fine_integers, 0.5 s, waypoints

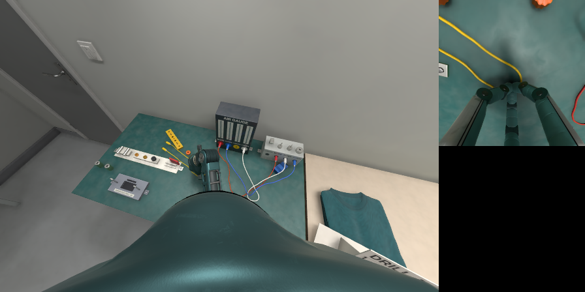R 417 67 816, -1 -3 -100, -54 -84 4, 0, tips 0 -6 153, 6 4 153, -7 4 152. Base. Camera 100 -5 1552, 55 -4 -83, -7 -100 0
41666,6667,81637,29813,-8695,-46,0,0,-580,15329,645,372,15299,-701,405,15209,0,0,0

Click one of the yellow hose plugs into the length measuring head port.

37487,2326,81340,29343,-8758,-259,0,0,516,14764,-676,-440,14478,369,-178,14580,-1,-1,-1
